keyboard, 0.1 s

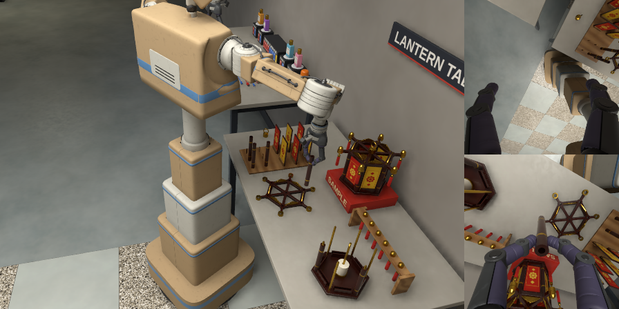R 328 903 1124, -1 100 1, -58 -2 81, 11, tips 0 -14 146, 0 14 146. L -72 659 1803, 0 100 0, 67 0 -74, 126, tips 0 75 146, 0 -74 147. Base. Camera 1231, 1 62 79, 100 -2 0

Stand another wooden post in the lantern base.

R> d8 r1 s23 e1 x11
